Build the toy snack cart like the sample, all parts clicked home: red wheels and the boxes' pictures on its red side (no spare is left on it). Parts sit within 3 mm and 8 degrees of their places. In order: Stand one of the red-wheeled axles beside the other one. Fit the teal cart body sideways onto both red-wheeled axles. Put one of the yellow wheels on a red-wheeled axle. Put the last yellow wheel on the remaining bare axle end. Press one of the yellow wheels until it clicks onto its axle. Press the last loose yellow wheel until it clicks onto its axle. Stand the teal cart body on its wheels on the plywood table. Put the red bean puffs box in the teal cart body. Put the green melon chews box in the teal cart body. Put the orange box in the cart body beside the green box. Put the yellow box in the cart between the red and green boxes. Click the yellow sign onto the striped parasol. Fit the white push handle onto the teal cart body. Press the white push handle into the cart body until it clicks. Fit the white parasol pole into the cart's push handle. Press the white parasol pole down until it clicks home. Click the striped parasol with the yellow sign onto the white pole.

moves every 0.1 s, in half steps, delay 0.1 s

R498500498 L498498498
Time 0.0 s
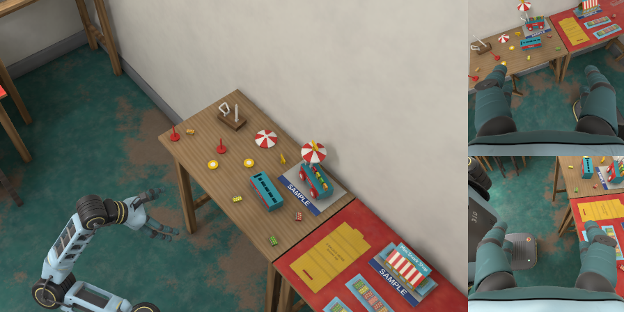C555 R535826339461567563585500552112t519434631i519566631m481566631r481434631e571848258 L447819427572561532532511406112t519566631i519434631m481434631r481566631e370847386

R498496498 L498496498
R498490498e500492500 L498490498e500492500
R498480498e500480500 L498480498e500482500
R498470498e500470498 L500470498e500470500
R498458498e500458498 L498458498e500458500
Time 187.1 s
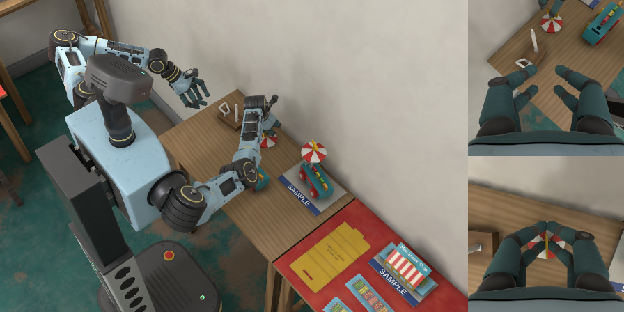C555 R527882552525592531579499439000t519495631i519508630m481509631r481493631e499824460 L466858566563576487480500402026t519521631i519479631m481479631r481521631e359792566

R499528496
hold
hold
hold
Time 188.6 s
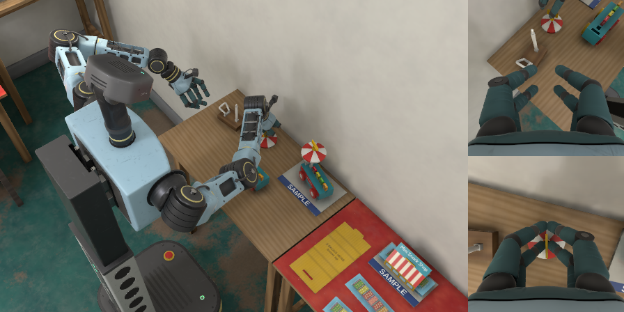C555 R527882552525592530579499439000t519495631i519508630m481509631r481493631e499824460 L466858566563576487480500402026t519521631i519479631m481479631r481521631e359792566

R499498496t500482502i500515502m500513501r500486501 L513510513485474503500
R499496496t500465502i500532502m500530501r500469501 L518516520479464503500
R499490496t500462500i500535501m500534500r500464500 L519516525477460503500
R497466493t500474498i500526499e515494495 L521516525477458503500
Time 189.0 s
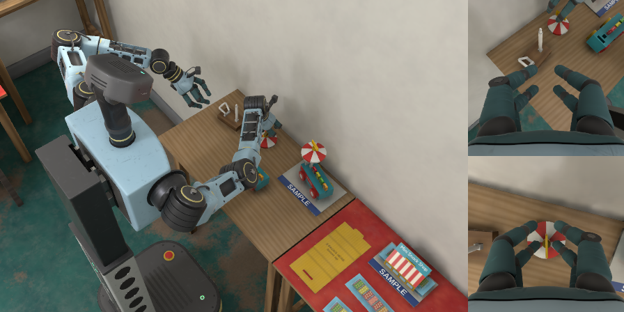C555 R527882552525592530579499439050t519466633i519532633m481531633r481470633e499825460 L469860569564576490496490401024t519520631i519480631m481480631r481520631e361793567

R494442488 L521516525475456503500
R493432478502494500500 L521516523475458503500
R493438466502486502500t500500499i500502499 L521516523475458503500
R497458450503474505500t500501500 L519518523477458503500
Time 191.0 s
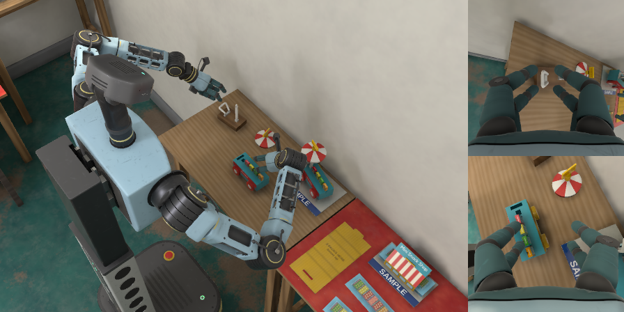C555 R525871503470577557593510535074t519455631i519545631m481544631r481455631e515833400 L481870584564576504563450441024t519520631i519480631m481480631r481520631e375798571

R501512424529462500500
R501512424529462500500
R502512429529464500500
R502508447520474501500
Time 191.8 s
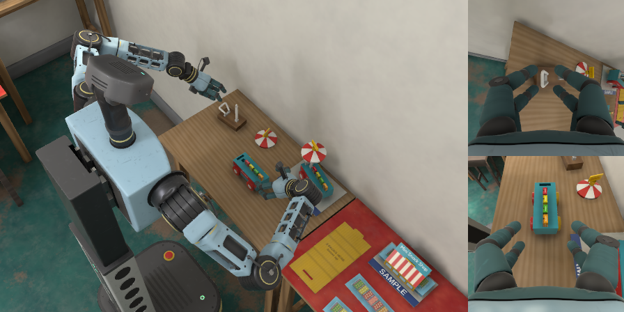C555 R525873487454564561580500560074t519455631i519545631m481544631r481455631e511832388 L481870584564576504563450441024t519520631i519480631m481480631r481520631e375798571

hold
hold
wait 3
R498500502 L498498500
hold
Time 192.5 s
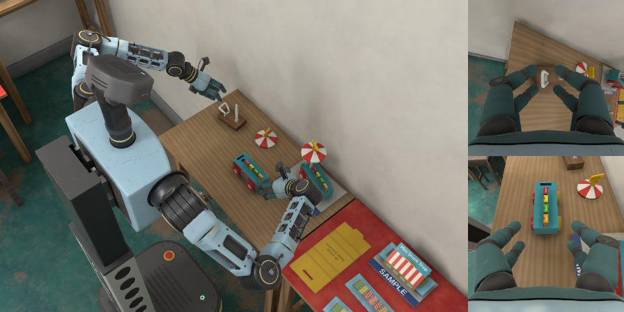C555 R525873487453564561580500561074t519455631i519545631m481544631r481455631e511832388 L480870584564576504563450441024t519520631i519480631m481480631r481520631e375798571

hold
hold
R498498498
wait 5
R490518508
R484538517
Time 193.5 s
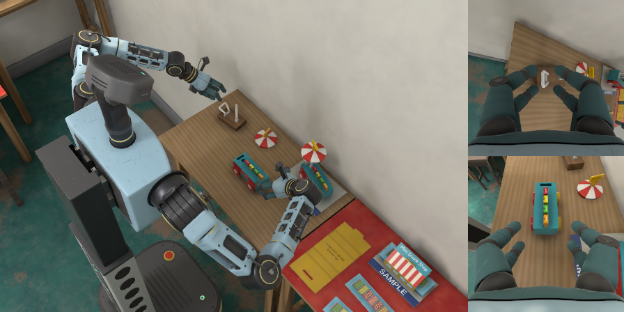C555 R525873488454564561580500561074t519455631i519545631m481544631r481455631e511833388 L480870584564576504563450441024t519520631i519480631m481480631r481520631e375798571

R479552522
R478554524
R479556522
R481552520
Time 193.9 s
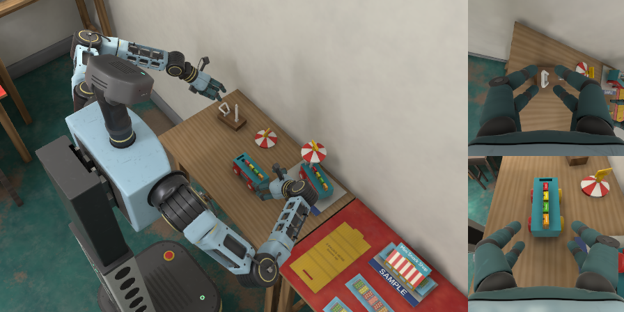C555 R522881491453564561579500561074t519455631i519545631m481544631r481455631e509836392 L480870584564576504563450441024t519520631i519480631m481480631r481520631e375798571

R487536513
R492520506
hold
hold
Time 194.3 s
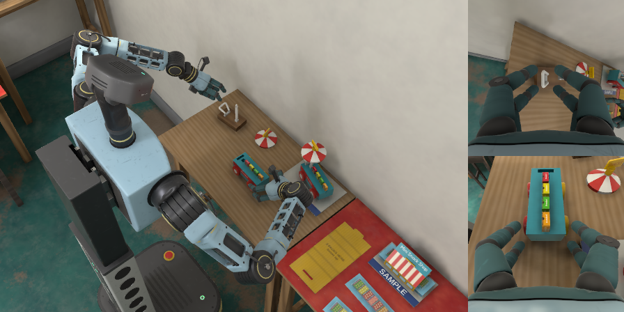C555 R520887494453564561579500561074t519455631i519545631m481544631r481455631e508838395 L480870584564576504563450441024t519520631i519480631m481480631r481520631e375798571

hold
hold
Rt500512500i500487500m500489500r500512500
hold
Rt500512500i500487500m500489499r500512500
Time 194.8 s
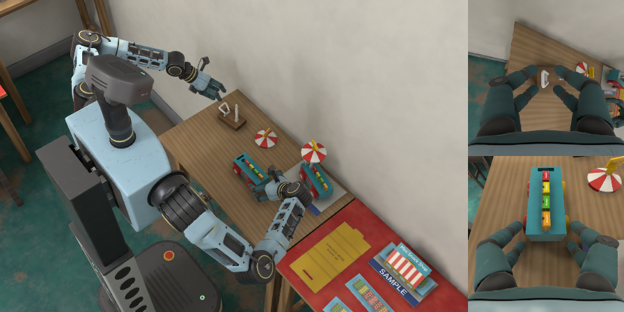C555 R520887494453564561580500561058t519463631i519538631m481538632r481462631e508838394 L480870584564576504563450441024t519520631i519480631m481480631r481520631e375798571

Rt500512500i500488500m500489500r500512500
Rt500499500i500501500m500488500r500511500
Rt500511497i500481496m500484496r500516496
Rt500523493i500462487m500469488r500530488
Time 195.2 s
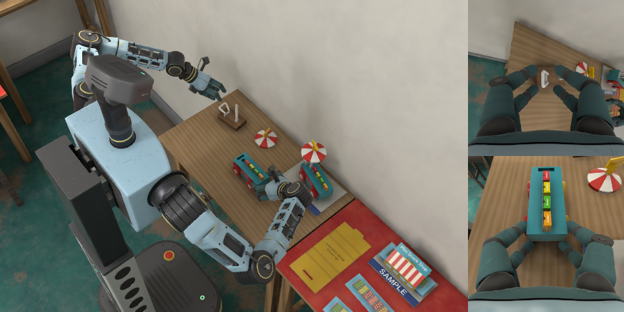C555 R520887494453564561580500561052t519467631i519535631m481526631r481474631e508838394 L480870584564576504563450441024t519520631i519480631m481480631r481520631e375798571

Rt500533487i500451477m500460478r500539478
Rt500532489i500452478
Rt500531489
R498490500493500494500m500459478r500539479
R495476503483500486500
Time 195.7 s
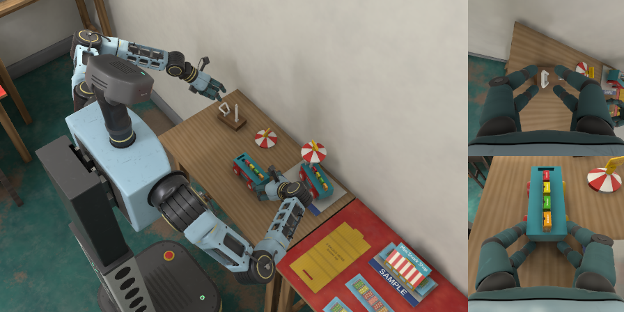C555 R520887494454565560580500561049t519469630i519534631m481527631r481475630e508838394 L480870584564576504563450441024t519520631i519480631m481480631r481520631e375798571

R492462508472500477500
R487454511465500472500
R489452514461500471500
R487452513461500471500
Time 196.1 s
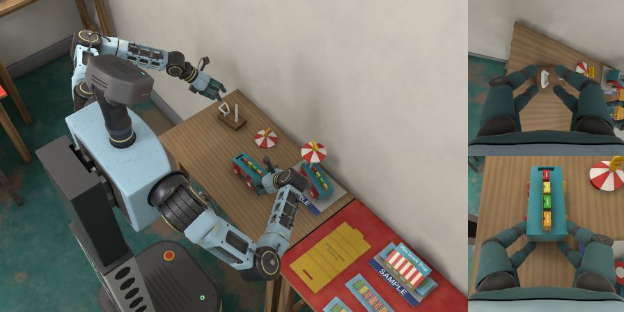C555 R519881495464580547579500561049t519469630i519534631m481527631r481475631e513834397 L480870584564576504563450441024t519520631i519480631m481480631r481520631e375798571

R489460512469502475500
R494472507479502483500
R497486503
R498494500
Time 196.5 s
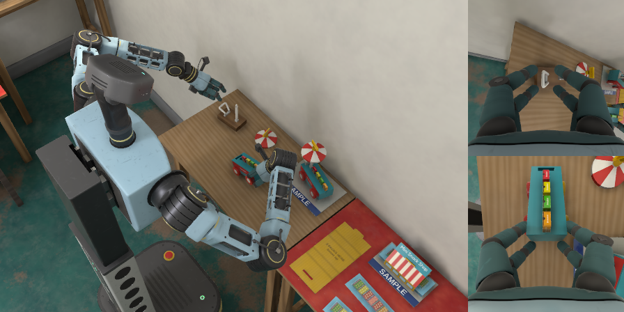C555 R518876497474590535580500560049t519469630i519534631m481527631r481475631e516832402 L480870584564576504563450441024t519520631i519480631m481480631r481520631e375798571

hold
hold
hold
hold
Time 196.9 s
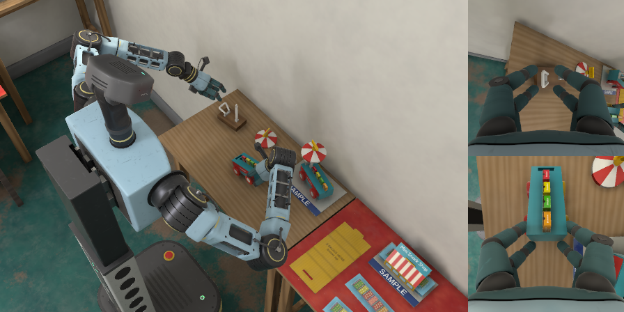C555 R518876497474590535580500560049t519469630i519534631m481527631r481475631e516832403 L480870584564576504563450441024t519520631i519480631m481480631r481520631e375798571

Le498512498
Le493526494
L498500498e490540490
Le489546487
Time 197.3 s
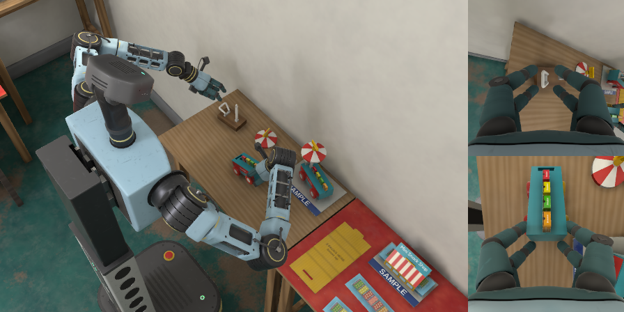C555 R518876497474590535580500560049t519469630i519534631m481527631r481475631e516832403 L480870584564577504563450441024t519520631i519480631m481480631r481520631e374801571

Le489548485
Le491546486
Le491548484
Le492554480
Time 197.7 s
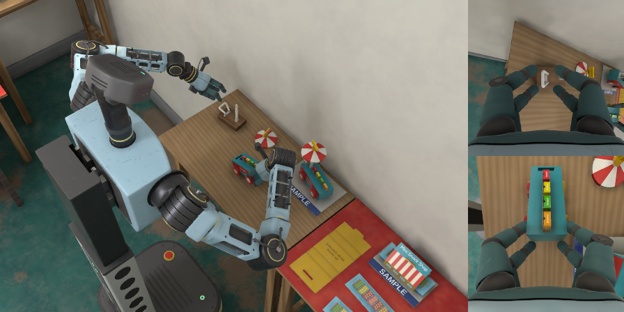C555 R518876497474590535580500560049t519469630i519534631m481527631r481475631e516832403 L480870584564577504563450441024t519520631i519480631m481480631r481520631e372808568

Le496562474
Le496568470
L498498498e500572465
Le504572464
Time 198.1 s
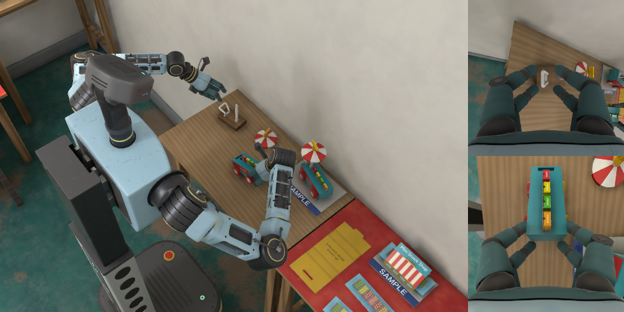C555 R518876497474590535580500560049t519469630i519534631m481527631r481475631e516832403 L480870584564577504563450441024t519520631i519480631m481480631r481520631e371818564

L498498500
hold
hold
hold
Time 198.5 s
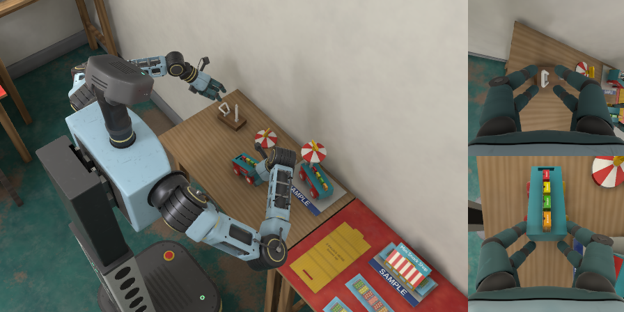C555 R518876497474590535580500560049t519469630i519534631m481527631r481475631e516832403 L480870584564576504563450441024t519520631i519480631m481480631r481520631e371824561

hold
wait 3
L510520500498500498500
L522540503495500497500
L528552502
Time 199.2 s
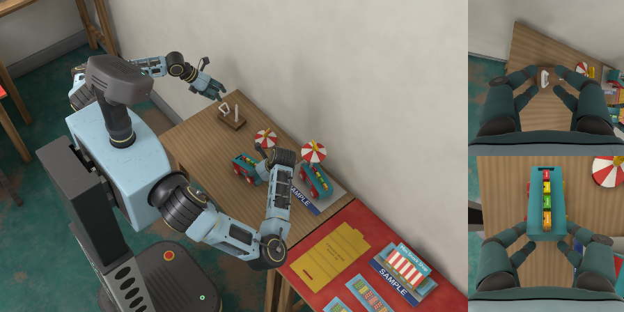C555 R518876497474590535580500560049t519469630i519534631m481527631r481475631e516832403 L481871584565576504563449441024t519520631i519480631m481480631r481520631e372826560

L529550500
L519536498
L509518498500500498500
hold
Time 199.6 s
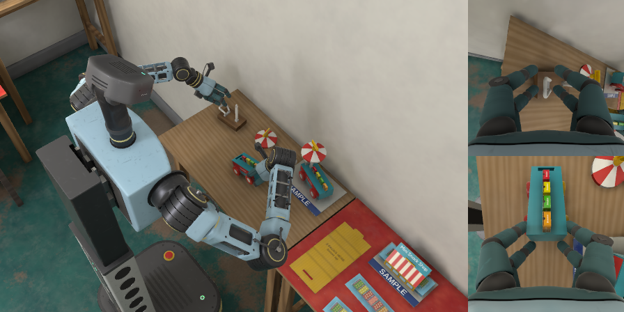C555 R518876497474590535580500560049t519469630i519534631m481527631r481475631e516832403 L485879584565576502563448442024t519520631i519480631m481480631r481520631e377830559

hold
hold
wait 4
Lt500495500i500504500m500504500r500495500
hold
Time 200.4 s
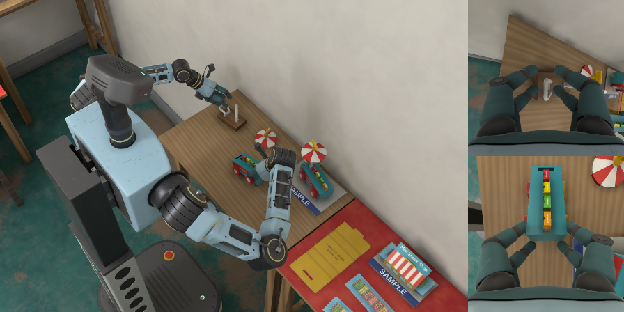C555 R518876497474590535580500560049t519469630i519534631m481527631r481475631e516832403 L486879585566575502562447442024t519520631i519480631m481480631r481520631e377830559

Lt500495500i500504500m500504500r500495500
Lt500495500i500504500m500504500r500495500
Lt500495500i500504500m500504500r500495500
Lt500495500i500504500m500504500r500495500
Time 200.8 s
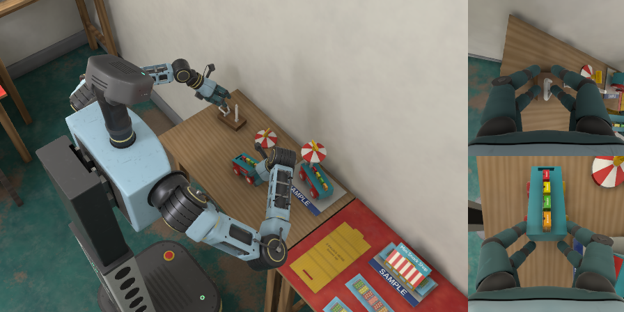C555 R518876497474590535580500560049t519469630i519534631m481527631r481475631e516832403 L486879585566575502562447442012t519513631i519485631m481485631r481514631e377830559

Lt500495500i500504500m500504500r500495500
Lt500495500i500504500m500504500r500495500
Lt500495500i500504500m500504500r500495500
Lt500496500i500504500m500499500r500500499
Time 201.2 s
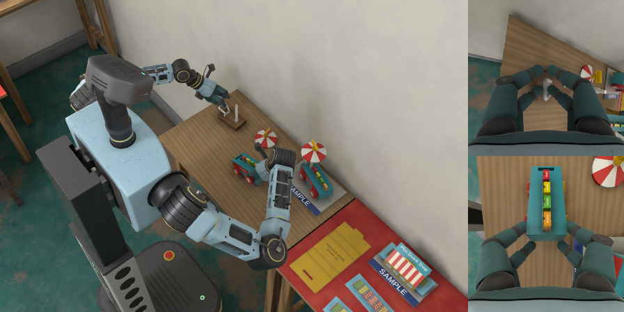C555 R518876497474590535580500560049t519469630i519534631m481527631r481475631e516832403 L486879585566575502562447442002t519507631i519489631m481488631r481509631e377830559

Li500504500m500499500r500500499
Li500505500
L500492498t500496498i500505498m500506498r500494498
Ri500452476 L498480498t500492496i500510495m500512495r500489495
L499466494t500496498i500504497m500506498r500494498
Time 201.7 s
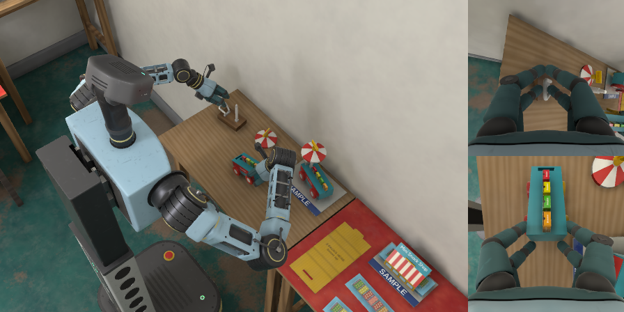C555 R518876497474590535580500560049t519469630i519534631m481527631r481475631e516832403 L486879585566575502562447442000t519505631i519492631m481489631r481509631e377830559

L502458484500502498500i500504498
L505448460501504496500
L510438430501506494500i500504498
L513436405502506492500
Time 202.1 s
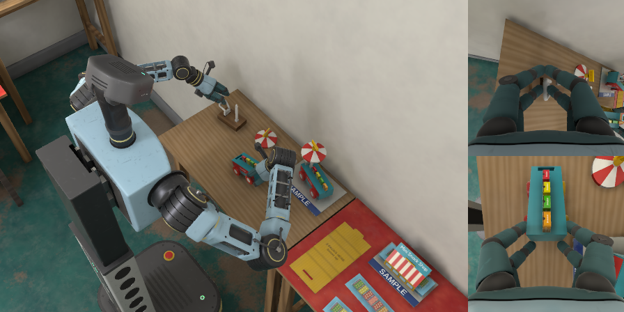C555 R518876497474590535580500560049t519469630i519534631m481527631r481475631e516832403 L486871580567574502560447441000t519504631i519492631m481489631r481508631e375828559

L517442387502508490500
L518458377502508490500i500504498
L519476371502510490500t500498498
L520494367502510490500
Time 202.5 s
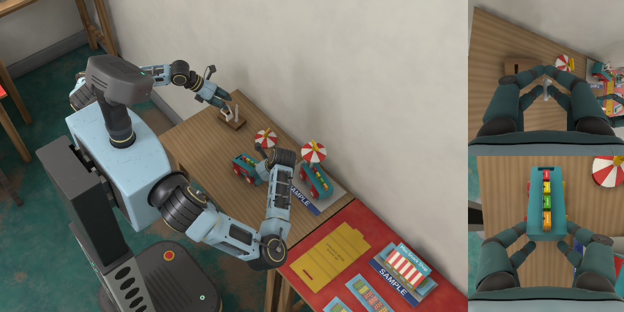C555 R518876497474590535580500560049t519469630i519534631m481527631r481475631e516832403 L489863563570571501556445438000t519504631i519491631m481489631r481508631e374830558

L520510367500510490500t500498499
L519524369500508490500
L519534371501508488500
L514532392502508490500i500503499
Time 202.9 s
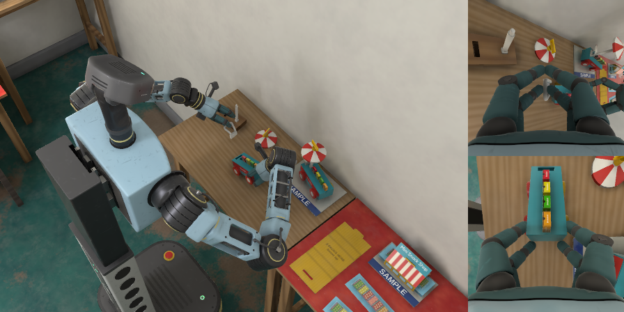C555 R518876497474590535580500560049t519469630i519534631m481527631r481475631e516832403 L492865542574567498550443435000t519505631i519492630m481489631r481508631e376838551

L508522430e509526471
hold
L501502488t500498499
hold
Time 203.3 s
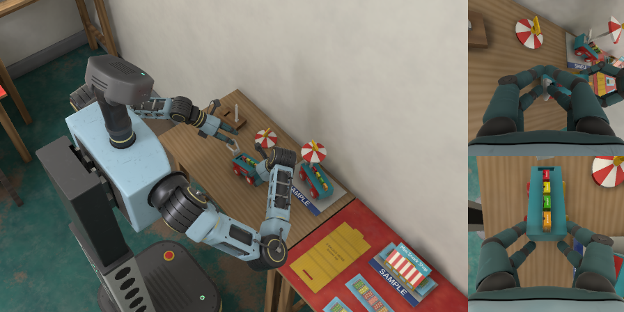C555 R518876497474590535580500560049t519469630i519534631m481527631r481475631e516832403 L494869531576565496546442433000t519505631i519491631m481489631r481508631e377842547

hold
hold
hold
hold
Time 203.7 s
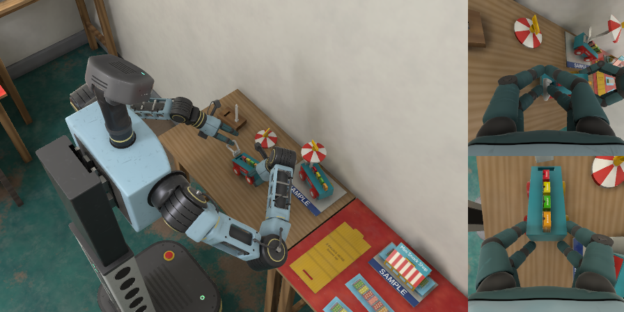C555 R518876497474590535580500560049t519469630i519534631m481527631r481475631e516832403 L494869531576565496546442433000t519505631i519492631m481489631r481508631e377842547

hold
L505502497498500502500
L509506496
L510510494497498503500
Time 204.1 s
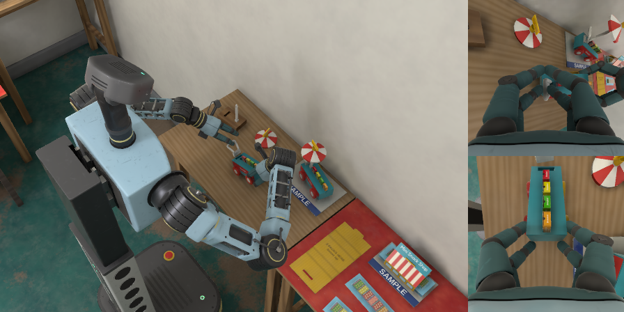C555 R518876497474590535580500560049t519469630i519534631m481527631r481475631e516832403 L494869531576565495546441434000t519505631i519492631m481489631r481508631e378842547

L506512493498498502500
L502508492
L500504492498500500500
L497504495492502498500
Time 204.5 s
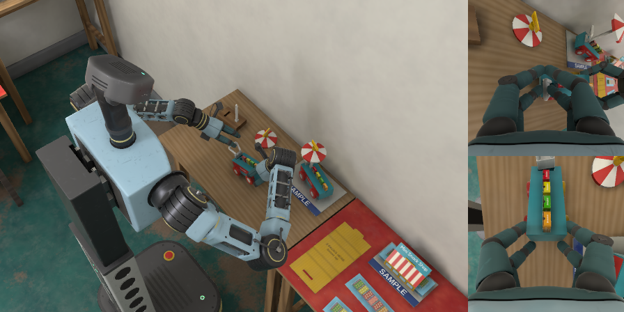C555 R518876497474590535580500560049t519469630i519534631m481527631r481475631e516832403 L495871530575566495547441435000t519505631i519492631m481489631r481508631e379843546

L498506500486504497500
L497510505481506494500
L498512510475506492500
L497512512473506492500
